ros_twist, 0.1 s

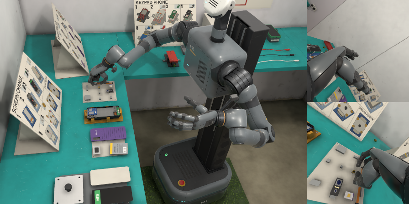R 538 -305 31, -5 2 -100, 93 -37 -5, 4, tips 17 32 108, 25 61 109, 6 44 75, -13 40 67. L 393 318 380, 60 -79 10, -80 -60 -1, 96, tips 17 13 122, 29 -106 123, 6 -107 125, -18 -107 121. Base. Camera 855 1019 1164, -33 -66 -68, -92 39 7

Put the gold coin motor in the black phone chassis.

right_twist: {linear: {x: 0.001, y: -0.002, z: -0.020}, angular: {x: 0.00, y: 0.00, z: 0.00}}
right_gripper: {position: 0.005}
right_thumb: {thumb_x: 0.000, thumb_y: 0.000, thumb_z: 0.000}
right_index: {index_x: 0.000, index_y: 0.000, index_z: 0.000}
right_middle: {middle_x: 0.000, middle_y: 0.000, middle_z: 0.000}
right_ring: {ring_x: 0.000, ring_y: 0.000, ring_z: 0.000}
left_twist: {linear: {x: 0.000, y: 0.000, z: 0.000}, angular: {x: 0.00, y: 0.00, z: 0.00}}
left_gripper: {position: 0.096}
left_thumb: {thumb_x: 0.000, thumb_y: 0.000, thumb_z: 0.000}
left_index: {index_x: 0.000, index_y: 0.000, index_z: 0.000}
left_middle: {middle_x: 0.000, middle_y: 0.000, middle_z: 0.000}
left_ring: {ring_x: 0.000, ring_y: 0.000, ring_z: 0.000}
cmd_vel: {linear: {x: 0.000, y: 0.000}, angular: {z: 0.00}}
